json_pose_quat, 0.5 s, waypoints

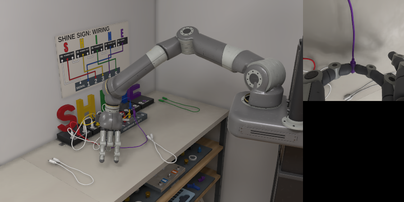R 668 143 43, 10 18 -98, -54 84 9, 5, tips 0 -16 158, 30 94 176, 0 12 160, -30 102 174. Base. Camera 57 1248 804, 31 -86 -40, -94 -34 -1
{"arm": {"position": [0.668, 0.143, 0.043], "rotation": [0.074, -0.277, 0.955, 0.071], "gripper": 0.005, "thumb": [0.000, -0.016, 0.158], "index": [0.030, 0.094, 0.176], "middle": [0.000, 0.012, 0.160], "ring": [-0.030, 0.102, 0.174]}, "base": [0.000, 0.000, 0.000]}

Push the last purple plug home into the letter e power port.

{"arm": {"position": [0.617, 0.126, 0.009], "rotation": [0.074, -0.202, 0.974, 0.070], "gripper": 0.000, "thumb": [0.000, -0.007, 0.151], "middle": [0.000, -0.005, 0.150], "ring": [-0.030, 0.108, 0.170]}, "base": [0.000, 0.000, 0.001]}
